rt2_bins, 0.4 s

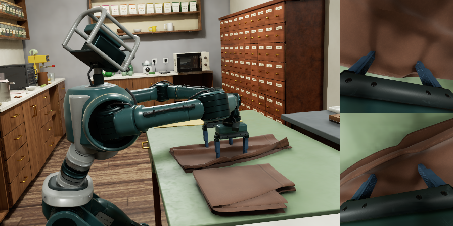R 496 -91 818, 0 3 -100, -100 0 0, 100. L 512 81 817, -1 -10 -99, -100 2 1, 98. Base. Camera -29 -1303 1238, 23 96 -18, 97 -24 -6

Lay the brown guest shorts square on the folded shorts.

0 128 119 128 124 128 128 23 128 128 128 128 128 128 27 128 128 128
